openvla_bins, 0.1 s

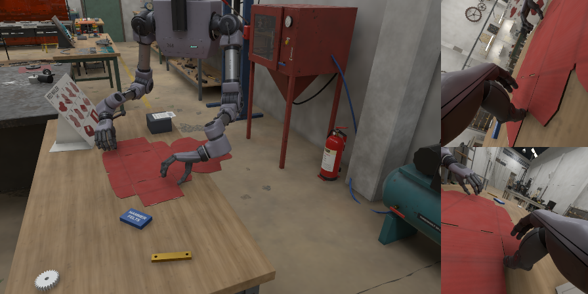R -493 -1 1401, 26 96 6, 4 5 -100, 48, tips 15 16 124, 23 78 126, 5 79 125, -14 78 122, -35 79 109. L -185 119 1172, -47 88 -1, 88 47 1, 48, tips 16 -16 124, 23 -78 125, 5 -79 125, -14 -79 122, -35 -79 109. Base. Camera 1447, 1 -89 -45

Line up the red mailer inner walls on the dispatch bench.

133 126 133 128 128 128 130 128 128 128 128 128 128 128 128 128 128 128 128 128 128 128 121 130 123 128 128 128 130 128 128 128 128 128 128 128 128 128 128 128 128 128 128 128 128 128 128
